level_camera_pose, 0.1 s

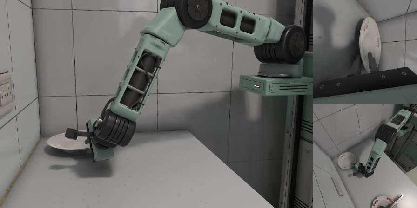R -197 286 851, -46 46 76, -24 -89 39, 20. Camera 1117, 0 18 98, 100 0 0
R451571463454546576476411539020

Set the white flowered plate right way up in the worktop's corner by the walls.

R453569458457554572472416546046
